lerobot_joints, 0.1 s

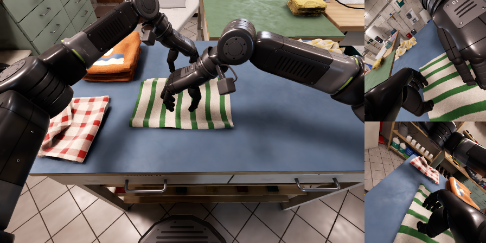R joints 90 33 -80 104 96 -61 -15, 442 1 926, 0 2 -100, 11 99 2, 39, tips 15 19 124, 21 74 125, 4 74 125, -13 75 122, -28 76 109. L joints 89 13 -71 57 101 -74 -46, 595 -5 926, 0 0 -100, -7 100 0, 39, tips 15 -19 124, 21 -74 125, 4 -74 125, -13 -75 122, -28 -76 109. Torso joints 229. Base. Head 0 49. Camera 122 -1 1306, 58 0 -82, 0 -100 0
{"right_j1.pos": 89.9, "right_j2.pos": 32.7, "right_j3.pos": -79.6, "right_j4.pos": 104.0, "right_j5.pos": 96.2, "right_j6.pos": -61.1, "right_j7.pos": -15.0, "right_grip.pos": 41, "right_thumb_x.pos": 14.8, "right_thumb_y.pos": 19.5, "right_thumb_z.pos": 124.1, "right_index_x.pos": 21.1, "right_index_y.pos": 73.8, "right_index_z.pos": 125.2, "right_middle_x.pos": 4.0, "right_middle_y.pos": 74.0, "right_middle_z.pos": 125.5, "right_ring_x.pos": -12.8, "right_ring_y.pos": 74.9, "right_ring_z.pos": 121.7, "right_little_x.pos": -27.7, "right_little_y.pos": 76.3, "right_little_z.pos": 109.5, "left_j1.pos": 88.8, "left_j2.pos": 13.3, "left_j3.pos": -70.6, "left_j4.pos": 56.6, "left_j5.pos": 100.6, "left_j6.pos": -74.5, "left_j7.pos": -46.5, "left_grip.pos": 41, "left_thumb_x.pos": 15.0, "left_thumb_y.pos": -19.4, "left_thumb_z.pos": 124.0, "left_index_x.pos": 21.2, "left_index_y.pos": -73.8, "left_index_z.pos": 125.2, "left_middle_x.pos": 3.6, "left_middle_y.pos": -73.9, "left_middle_z.pos": 125.1, "left_ring_x.pos": -12.5, "left_ring_y.pos": -74.8, "left_ring_z.pos": 121.9, "left_little_x.pos": -27.6, "left_little_y.pos": -76.3, "left_little_z.pos": 109.1, "t1.pos": 228.8, "forward.pos": 0.0, "left.pos": 0.0, "turn_left.pos": 0.0, "pan.pos": -0.1, "tilt.pos": 48.6}

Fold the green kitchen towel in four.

{"right_j1.pos": 88.2, "right_j2.pos": 32.7, "right_j3.pos": -80.4, "right_j4.pos": 103.9, "right_j5.pos": 94.6, "right_j6.pos": -59.9, "right_j7.pos": -15.4, "right_grip.pos": 42, "right_thumb_x.pos": 14.9, "right_thumb_y.pos": 19.6, "right_thumb_z.pos": 124.1, "right_index_x.pos": 21.1, "right_index_y.pos": 74.3, "right_index_z.pos": 125.1, "right_middle_x.pos": 4.0, "right_middle_y.pos": 74.6, "right_middle_z.pos": 125.4, "right_ring_x.pos": -12.8, "right_ring_y.pos": 75.0, "right_ring_z.pos": 121.7, "right_little_x.pos": -27.7, "right_little_y.pos": 77.3, "right_little_z.pos": 109.4, "left_j1.pos": 87.2, "left_j2.pos": 13.3, "left_j3.pos": -70.8, "left_j4.pos": 56.5, "left_j5.pos": 99.9, "left_j6.pos": -73.3, "left_j7.pos": -47.3, "left_grip.pos": 42, "left_thumb_x.pos": 15.1, "left_thumb_y.pos": -19.2, "left_thumb_z.pos": 124.0, "left_index_x.pos": 21.2, "left_index_y.pos": -74.4, "left_index_z.pos": 125.2, "left_middle_x.pos": 3.6, "left_middle_y.pos": -74.9, "left_middle_z.pos": 125.1, "left_ring_x.pos": -12.5, "left_ring_y.pos": -74.4, "left_ring_z.pos": 121.9, "left_little_x.pos": -27.6, "left_little_y.pos": -76.5, "left_little_z.pos": 109.1, "t1.pos": 228.8, "forward.pos": 0.0, "left.pos": 0.0, "turn_left.pos": 0.0, "pan.pos": -0.1, "tilt.pos": 48.5}
